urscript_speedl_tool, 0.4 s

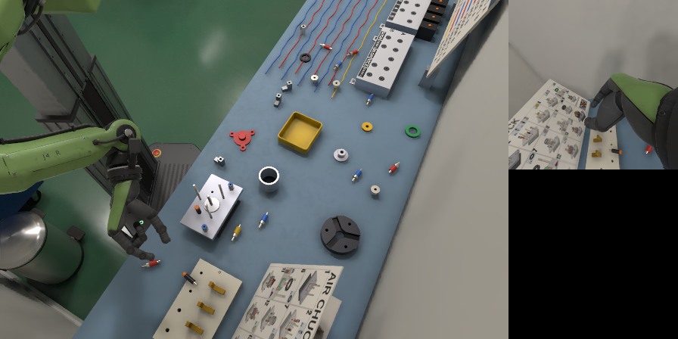R -226 670 203, 66 54 -52, -62 1 -78, 14, tips 15 26 124, 15 67 126, 7 43 75, -10 41 66. Base. Camera 933, -5 88 48, 100 5 0

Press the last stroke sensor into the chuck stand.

speedl(in_tool([-0.088, 0.001, 0.053, 0.00, 0.00, 0.00]), a=5)
rq_move(217)
set_thumb([0.000, 0.000, 0.000])
set_index([0.000, 0.000, 0.000])
set_middle([0.000, 0.000, 0.000])
set_ring([0.000, 0.000, 0.000])
set_base([0.000, 0.000, 0.000])
